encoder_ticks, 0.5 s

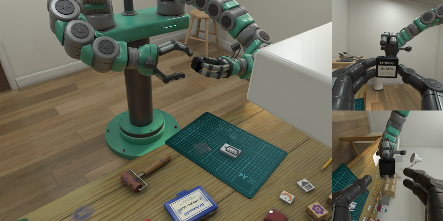R joints 22 20 2 16 70 30 -128, 769 -184 202, 25 94 -25, 3 25 97, 58, tips 0 -38 145, 12 37 147, -12 37 146. L joints -23 31 16 7 97 37 -27, 774 -124 184, -9 -96 25, -100 10 0, 34, tips 0 24 144, 12 -27 146, -12 -26 146. Camera 1387 -609 579, -69 41 -60, 51 86 -1
2296,2281,2075,2229,2846,2387,587,58,0,-38,145,12,37,147,-12,37,146,1790,2403,2232,2125,3156,2470,1740,34,0,24,144,12,-27,146,-12,-26,146

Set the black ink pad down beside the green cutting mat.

2290,2285,2078,2227,2851,2391,587,57,0,-37,145,12,38,147,-12,37,146,1790,2403,2232,2125,3156,2470,1740,19,0,-6,131,12,-3,139,-12,-1,137
